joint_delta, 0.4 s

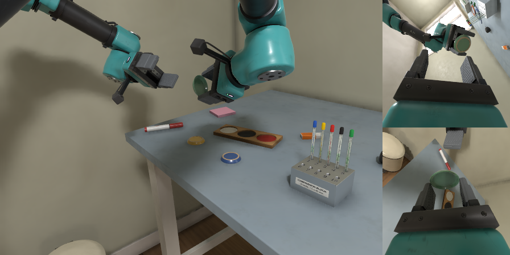R joints -7 48 76 54 56 16, 715 -25 199, 12 89 -43, 62 28 74, 54. L joints 3 47 81 73 80 -82, 667 84 237, 1 -100 1, 71 0 -70, 71. Camera 223 -444 359, 66 65 -37, 68 -73 -8

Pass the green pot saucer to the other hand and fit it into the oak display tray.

R469548412305486555495 L520468524486519504500
